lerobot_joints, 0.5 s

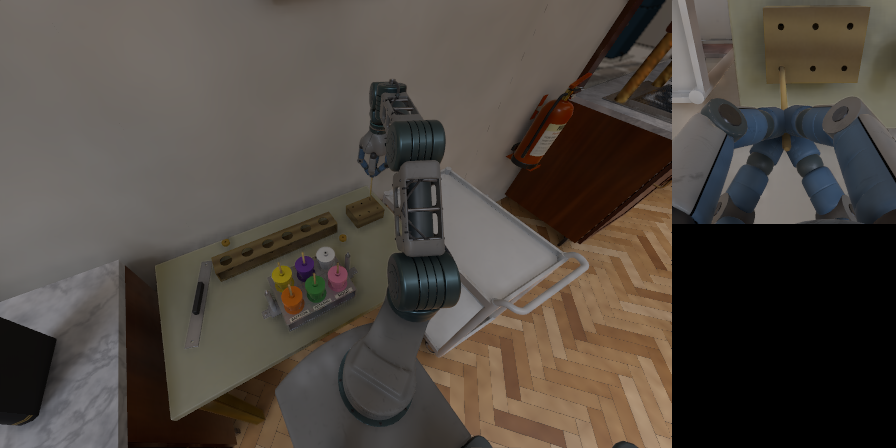R joints 60 -35 42 60 -1 78 -68, 586 -353 185, 1 0 -100, 72 69 0, 0, tips 0 -8 157, 9 0 157, 0 12 157, -10 0 158. Torso joints 586. Base. Camera 8 125 755, 57 -32 -76, -49 -87 0
{"j1.pos": 60.3, "j2.pos": -34.8, "j3.pos": 41.6, "j4.pos": 60.1, "j5.pos": -0.9, "j6.pos": 78.0, "j7.pos": -68.4, "grip.pos": 0, "thumb_x.pos": 0.0, "thumb_y.pos": -7.6, "thumb_z.pos": 156.9, "index_x.pos": 9.3, "index_y.pos": 0.0, "index_z.pos": 157.4, "middle_x.pos": 0.0, "middle_y.pos": 11.6, "middle_z.pos": 157.3, "ring_x.pos": -9.5, "ring_y.pos": 0.0, "ring_z.pos": 157.6, "t1.pos": 585.7, "forward.pos": 0.0, "left.pos": 0.0, "turn_left.pos": 0.0}

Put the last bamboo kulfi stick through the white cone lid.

{"j1.pos": 62.7, "j2.pos": -43.5, "j3.pos": 24.8, "j4.pos": 74.3, "j5.pos": -0.7, "j6.pos": 80.7, "j7.pos": -62.3, "grip.pos": 0, "thumb_x.pos": 0.0, "thumb_y.pos": 13.9, "thumb_z.pos": 142.5, "index_x.pos": -23.3, "index_y.pos": 0.0, "index_z.pos": 131.7, "middle_x.pos": 0.0, "middle_y.pos": -22.4, "middle_z.pos": 131.9, "ring_x.pos": 24.1, "ring_y.pos": 0.0, "ring_z.pos": 132.0, "t1.pos": 585.7, "forward.pos": 0.0, "left.pos": 0.0, "turn_left.pos": 0.0}
